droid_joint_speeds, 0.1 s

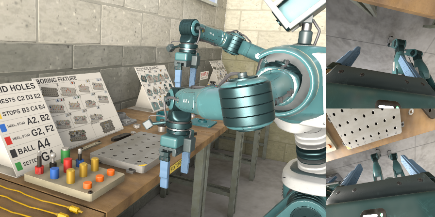R joints 108 16 -86 93 -73 97 -101, 415 -6 276, 0 0 -100, 0 -100 0, 110. L joints 103 95 -117 139 78 -81 46, 264 340 80, 0 0 -100, 0 -100 0, 110. Torso joints 432. Base. Camera -97 1094 431, 47 -86 -20, -87 -49 6

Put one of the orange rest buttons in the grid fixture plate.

[-0.01, 0.03, 0.00, 0.01, 0.00, 0.00, -0.02, 0.00, 0.00, -0.03, 0.00, 0.01, 0.00, -0.01, 0.04, 0.00, 0.000, 0.291, -0.035, 0.07]
